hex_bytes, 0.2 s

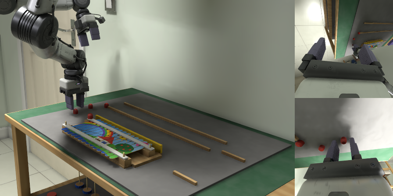R -265 450 1377, 0 100 0, -75 0 -66, 32. L -250 256 1704, 26 92 -31, 58 -40 -71, 94. Base. Camera 492, 0 29 96, 100 -1 0

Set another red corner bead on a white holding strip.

815803889800800800A94800800800800800800000800800800
